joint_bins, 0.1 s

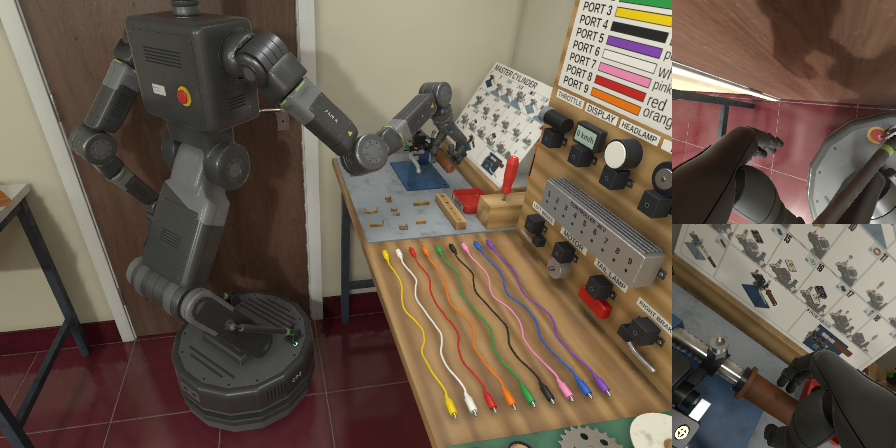R joints 24 37 4 83 20 -91 35, 474 -505 920, -13 17 -98, 69 -69 -21, 46, tips 15 16 125, 23 77 125, 6 77 125, -10 40 63, -21 38 57. L joints -44 7 1 76 3 -39 90, -70 257 531, -11 -55 -83, 5 -84 54, 96, tips 15 12 123, 21 -106 124, 4 -106 125, -13 -107 122, -28 -104 102. Torso joints 384. Base. Camera -740 -973 1484, 68 50 -54, 59 -81 0

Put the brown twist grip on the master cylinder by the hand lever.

131 130 128 129 129 124 127 123 128 128 128 128 128 128 128 128 128 128 128 128 128 128 128 128 128 128 128 128 128 128 255 128 128 128 128 128 128 128 128 128 128 128 128 128 128 128 128 128 128 128
